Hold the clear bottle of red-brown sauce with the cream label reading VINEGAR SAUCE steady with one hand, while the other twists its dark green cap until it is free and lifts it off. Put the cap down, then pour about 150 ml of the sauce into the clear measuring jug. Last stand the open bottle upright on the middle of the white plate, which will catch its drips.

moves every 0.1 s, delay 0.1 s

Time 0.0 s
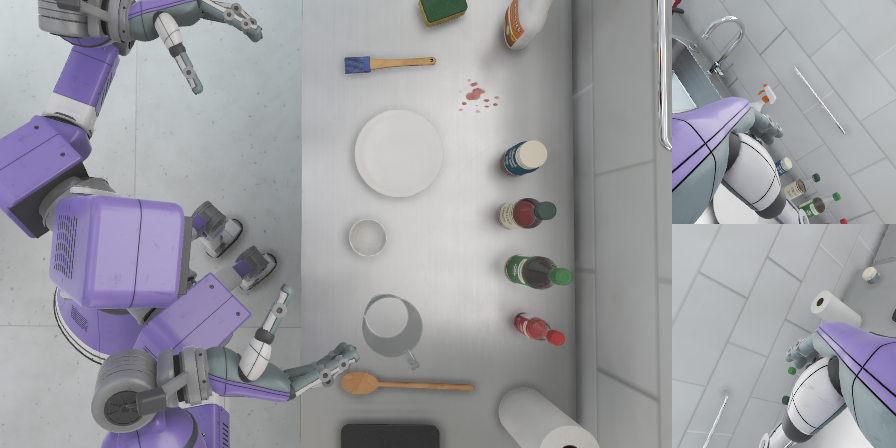C588 R488644225572512569562535430096t515488623i521606624m504606625r487607622e446666146 L454669316570518431432488428096t515512623i521394624m504394625r487393622e385727355

hold
R501501501
R503502501500499500500
R509506504500498500500
R516511506500496500500
R525517510500495500500
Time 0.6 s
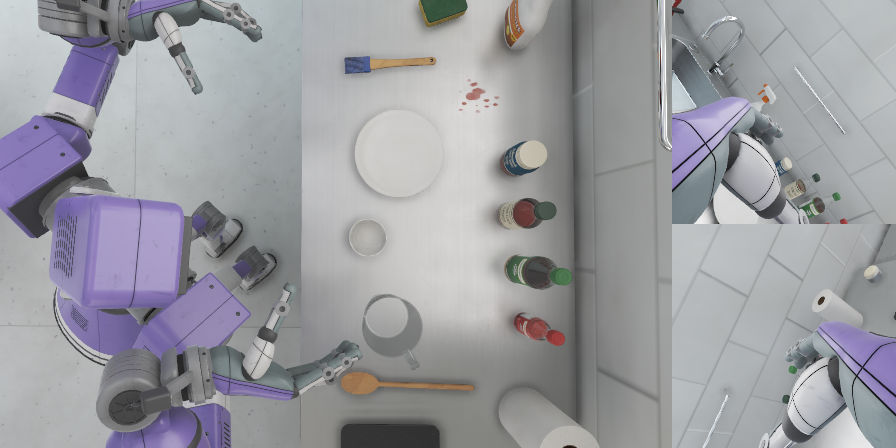C588 R490645226570512570563535431096t515488623i521606624m504606625r487607622e450668146 L454669316570518431432488428096t515512623i521394624m504394625r487393622e385727355

R533523514501493500500
R538527516501492500500
R540529517501491499500
R537526515501491499500
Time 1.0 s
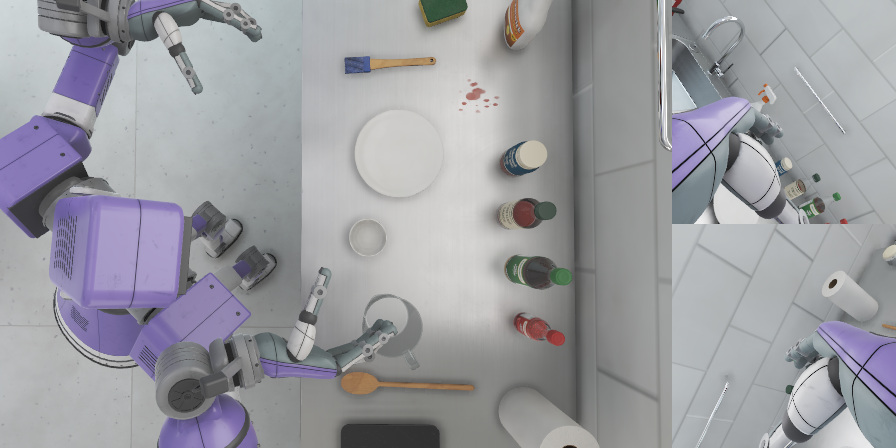C588 R502654231564511576569536437096t515488623i521606624m504606625r487607622e462675146 L454669316570518431432488428096t515512623i521394624m504394625r487393622e385727355

R531522513501493500500
R527520511500494500500e538540516
R525518512500495500500e523531509
R524517512500495499500
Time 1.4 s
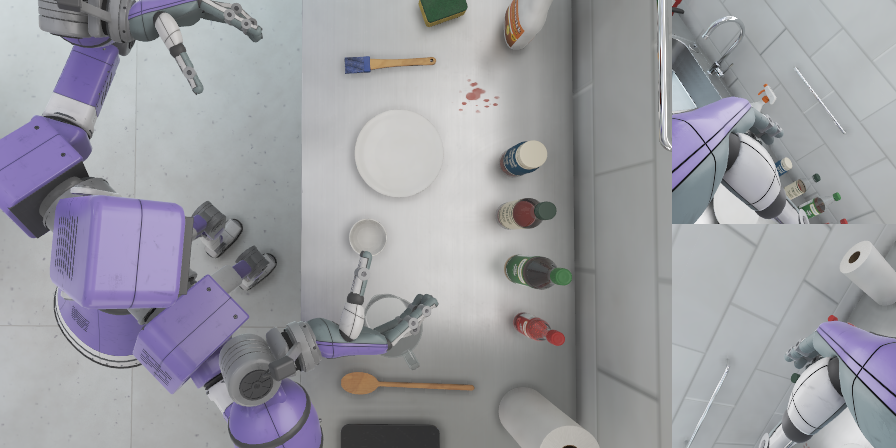C588 R515663236555510583576536446096t515488623i521606624m504606625r487607622e481692151 L454669316570518431432488428096t515512623i521394624m504394625r487393622e385727355

R523516509500496500500
R522516508501495500500
R529521511501494500500
R537526514501492500500
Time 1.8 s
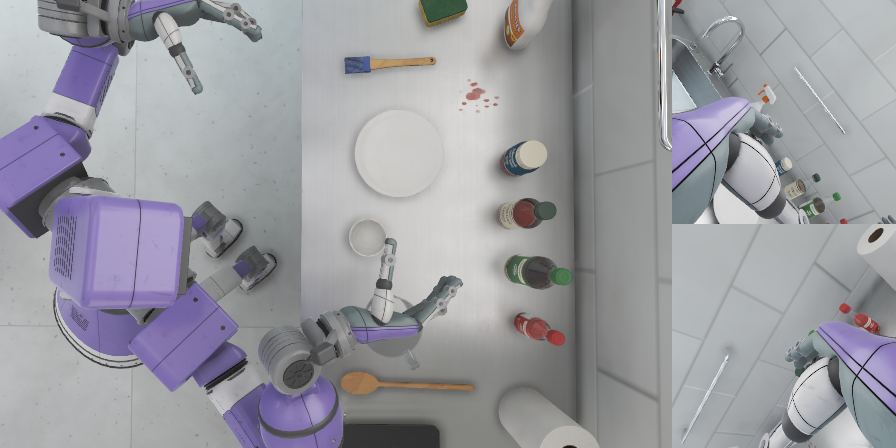C588 R525670241548509587580536452096t515488623i521606624m504606625r487607622e479696149 L454669316570518431432488428096t515512623i521394624m504394625r487393622e385727355

R541530516500492500500
R540530515500494500500
R538532516499497499500
R536534516499500499500
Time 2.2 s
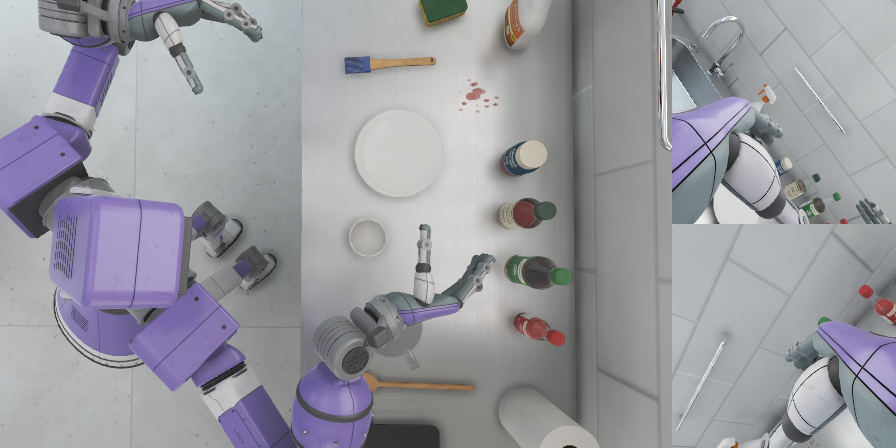C588 R540681248538509592585535461096t515488623i521606624m504606625r487607622e478696148 L454669316570518431432488428096t515512623i521394624m504394625r487393622e385727355

R533537516497504499500
R529538515496509499500
R523538514495513498500
R517536512494517498500
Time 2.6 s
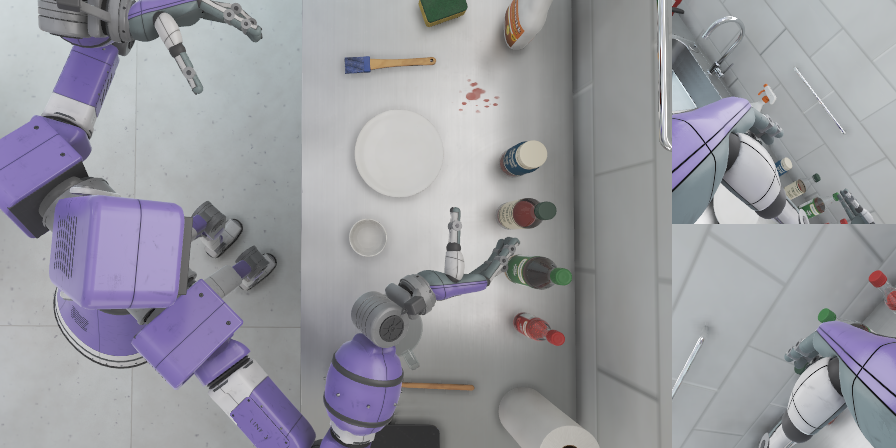C588 R554697254542512590584532456096t515488623i521606624m504606625r487607622e487700155 L454669316570518431432488428096t515512623i521394624m504394625r487393622e385727355

R511532510493519498500
R506526508494519498500
R502519505496515498500
R501513502497511499500e511511518
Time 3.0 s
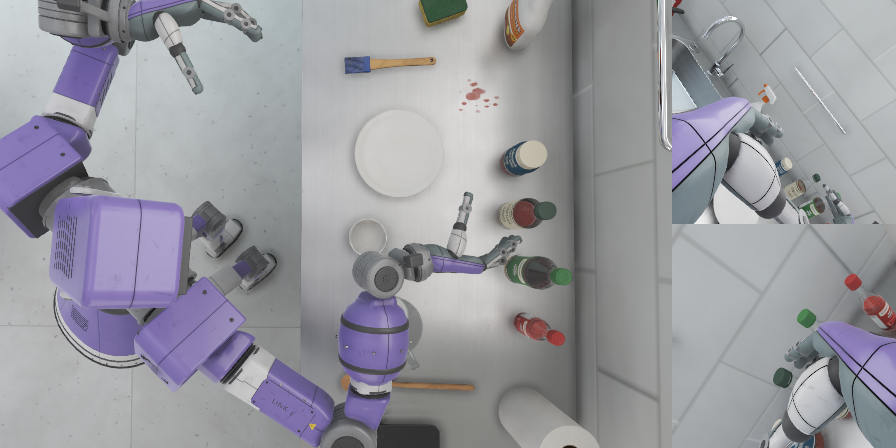C588 R560710258563518576571525435096t515488623i521606624m504606625r487607622e498710168 L454669316570518431432488428096t515512623i521394624m504394625r487393622e385727355

R499510503497508500500e509499514
R499509504498507500500e509488515
R499510503497509499500e510481517
R500513502496512498500e511478521
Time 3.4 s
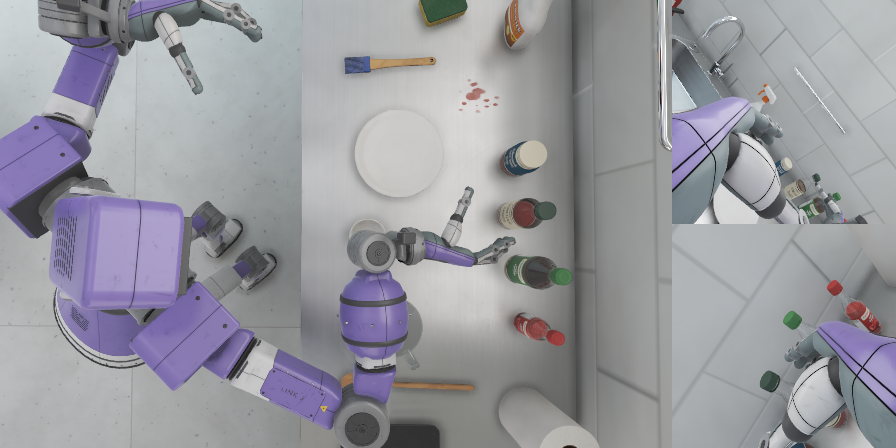C588 R560715259572520566562522425096t515488623i521606624m504606625r487607622e503711175 L454669316570518431432488428096t515512623i521394624m504394625r487393622e385727355

R500515502495514498500e512482528
R500518504495516499500e513490534
R499522505494517499500e513497541
R499522505494518499500e512497543
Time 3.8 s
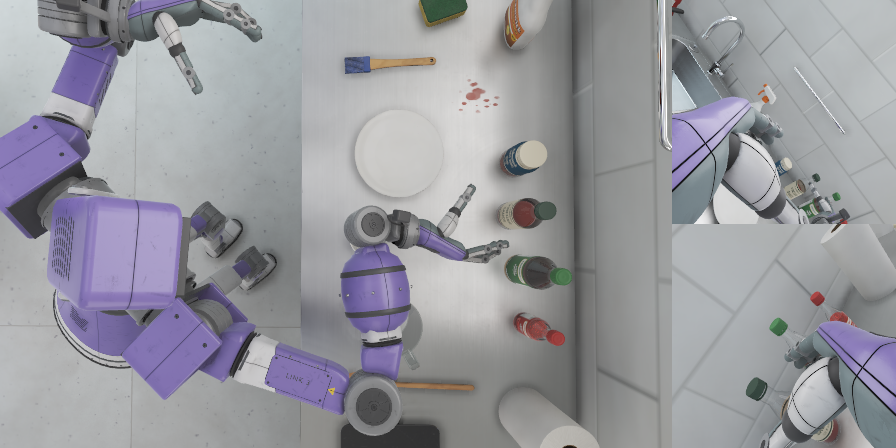C588 R560721259584521550548515413096t515488623i521606624m504606625r487607622e508704186 L454669316570518431432488428096t515512623i521394624m504394625r487393622e384727354

R499523507495516499500e509487544
R500522506495516499500e505469550
R503522504494517498500e500464559
R506525503494517498500e497476557
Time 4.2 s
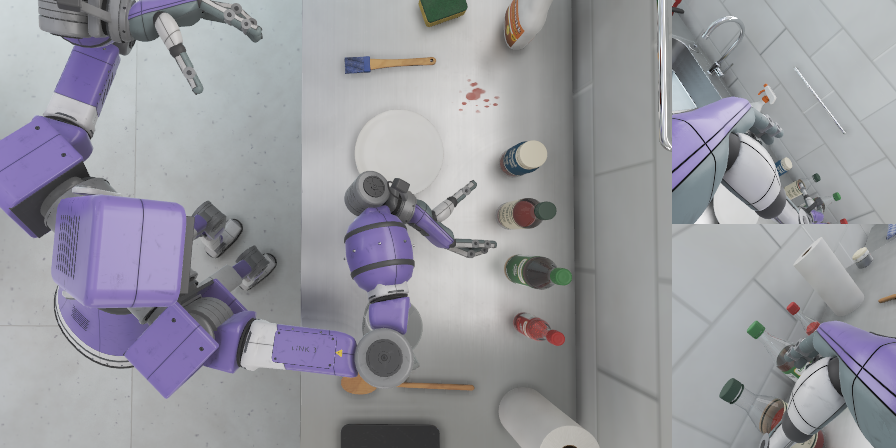C588 R560731261594522524523506403096t515488623i521606624m504606625r487607622e511694210 L454669316570518431432488428096t515512623i521394624m504394625r487393622e385727355

R510532503495514499500e497501547
R512534502497510500500e499517532
R512527501e500517517
R509517501500501500500
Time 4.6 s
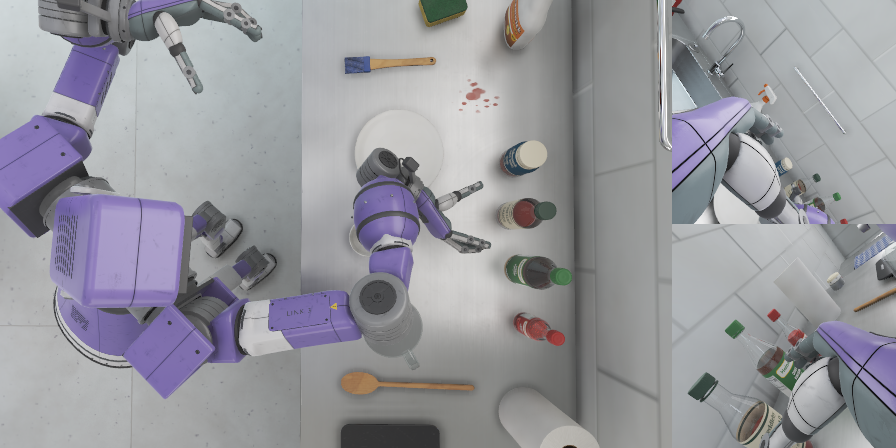C588 R564742261598521507507500400096t515488623i521606624m504606625r487607622e511696223 L454669316570518431432488428096t515512623i521394624m504394625r487393622e385727355

R504508500
hold
hold
hold
R506501501t500504501i500496501m500495500r500495500
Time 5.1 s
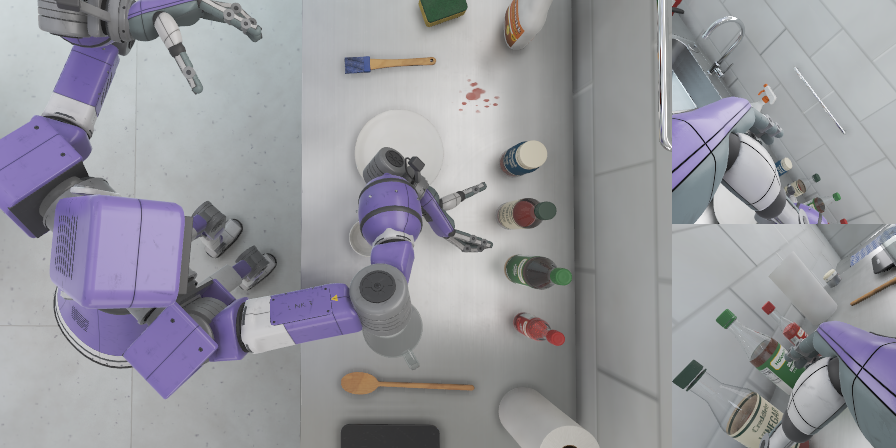C588 R566746261598521506506500400096t515488623i521606624m504606625r487607622e511698226 L454669316570518431432488428096t515512623i521394624m504394625r487393622e385727355

R514503501t500510503i500495502m500497501
R524506501t500501500i500499500m500498500r500499500
R532508502t500501500i500499500m500498500r500499500
R536509503
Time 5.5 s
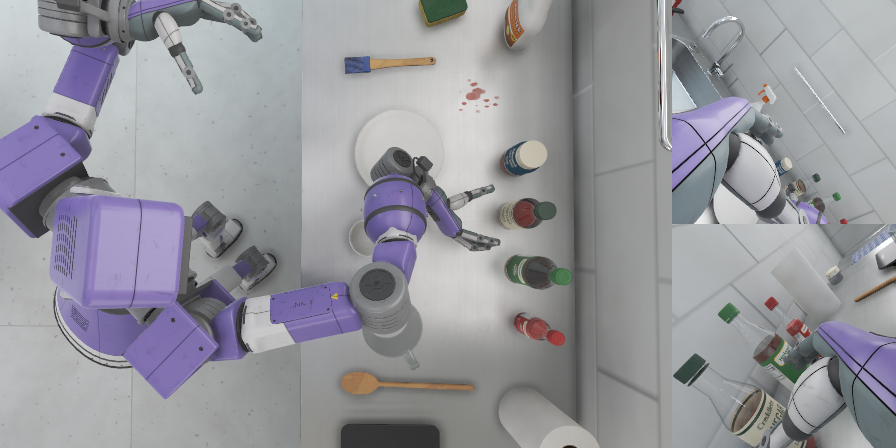C588 R572748261598521506506500400093t515494625i521602625m504603626r488602622e511700227 L454669316570518431432488428096t515512623i521394624m504394625r487393622e385727355

R537510502t500503500i500496500r500497500
R532508502t500506500i500494500m500495500r500495500
R527506502t500506500r500495500
R522505502t500505500i500495500m500495500r500495500
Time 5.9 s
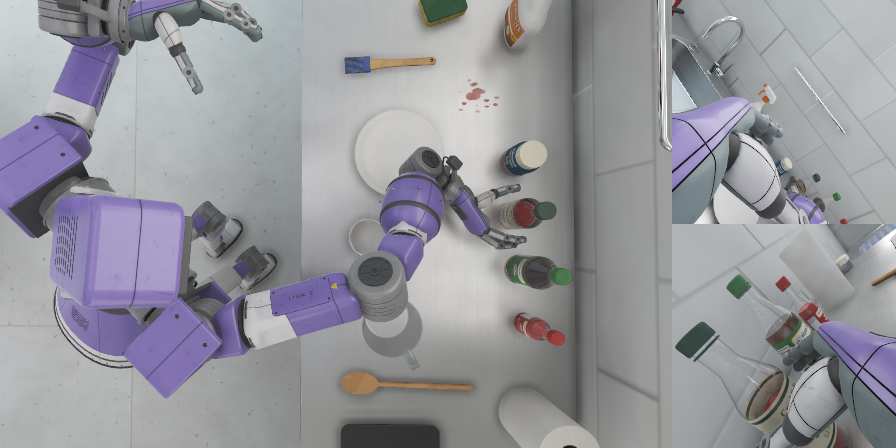C588 R586751262598521505505500400089t515495624i521598625m504601625r488600622e510705231 L454669316570518431432488428096t515512623i521394624m504394625r487393622e385727355

R520505501t500504500i500496500m500495500r500495500
R518504501t500501500i500499500m500500499r500496500
R515504501t500508501i500496501m500498500
R509502501t500501500i500499500m500498500
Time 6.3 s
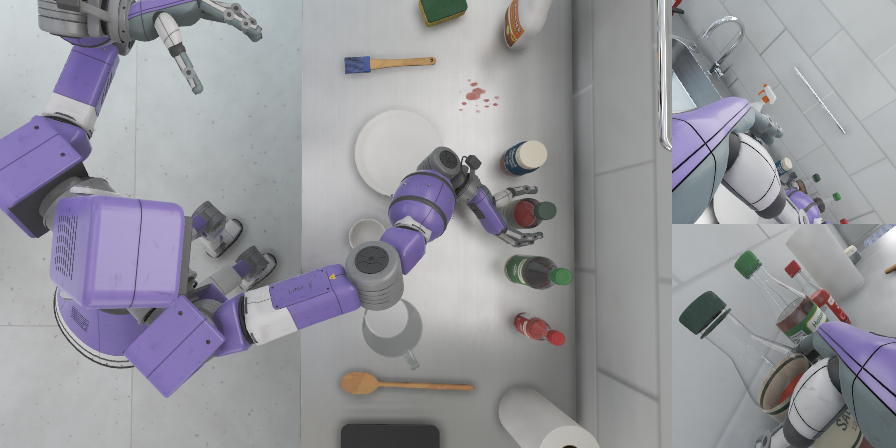C588 R595753263598521505506500400078t515501624i521593625m504595625r488594622e509710235 L454669316570518431432488428096t515512623i521394624m504394625r487393622e385727355

hold
hold
Rt500502500i500498500m500497500r500497500
Rt500505500i500495500m500495500r500495500
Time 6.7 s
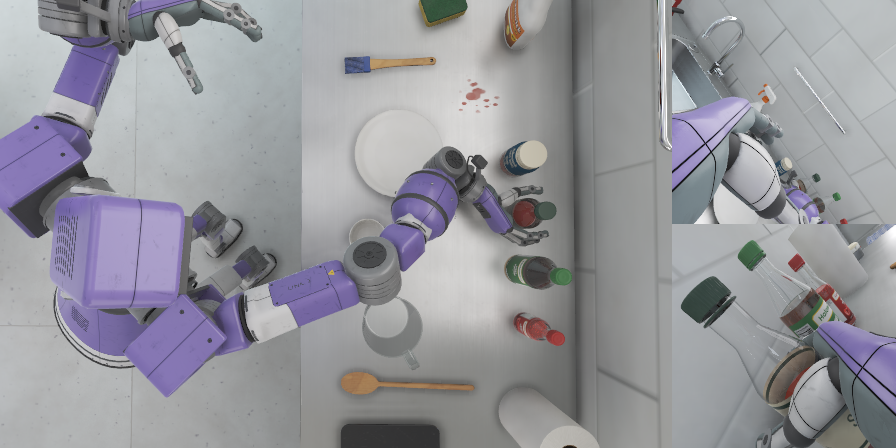C588 R597754263598521506506500400075t515502624i521592625m504593625r488593622e508711237 L454669316570518431432488428096t515512623i521394624m504394625r487393622e385727355

Ri500495500m500495500r500495500
Rt500505500i500495500m500495500r500495500
Rt500504500i500495500m500495500r500495500
Rt500504500i500495500m500495500r500495500
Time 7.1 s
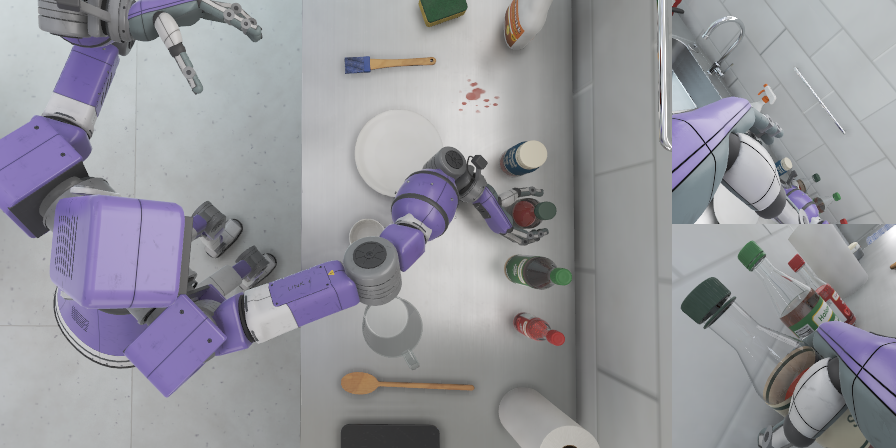C588 R597754263598521506506500400064t515507624i521586625m504587625r488587622e508711237 L454669316570518431432488428096t515512623i521394624m504394625r487393622e385727355

Rt500504500i500495500m500495500r500495500
Rt500504500i500495500m500495500r500495500
Rt500504500i500495500m500495500r500495500
Rt500504500i500495500m500495500r500495500
